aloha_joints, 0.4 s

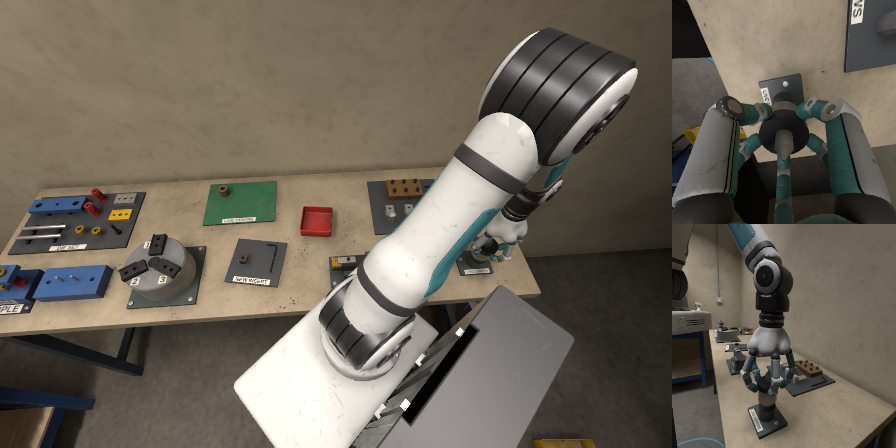R joints 97 28 116 0 37 9, -1 -468 112, 0 1 -100, -27 -96 0, 56, tips 0 -36 147, 34 -11 147, 21 29 147, -21 29 146, -35 -11 146. Torso joints 767. Camera -10 133 842, 40 -40 -82, -71 -71 0
[1.698, 0.492, 2.017, -0.003, 0.638, 0.149, 0.35, 0.000, -0.036, 0.147, 0.034, -0.011, 0.147, 0.021, 0.029, 0.147, -0.021, 0.029, 0.146, -0.035, -0.011, 0.146, 0.767]

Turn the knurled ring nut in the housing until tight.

[1.698, 0.495, 2.014, 0.001, 0.639, 0.412, 0.24, 0.000, -0.016, 0.138, 0.008, -0.002, 0.134, 0.005, 0.007, 0.134, -0.006, 0.008, 0.135, -0.009, -0.003, 0.135, 0.767]
